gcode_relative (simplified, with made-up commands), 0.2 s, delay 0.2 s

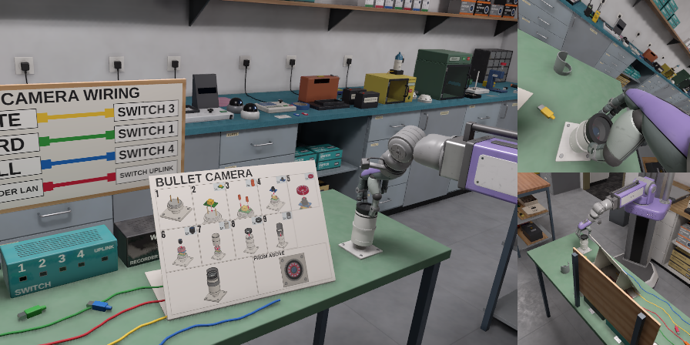R 621 -216 123, 0 2 -100, 68 -73 -1, 48, tips 15 14 122, 24 77 123, 6 78 123, -8 28 64, -17 31 56. Base. Camera 300 890 604, 47 -81 -35, -85 -53 8

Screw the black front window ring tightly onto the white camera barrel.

G91 G1 X-0.1 Y0.4 Z-0.1 A0.3 B-0.1 C-25.5 S33.7
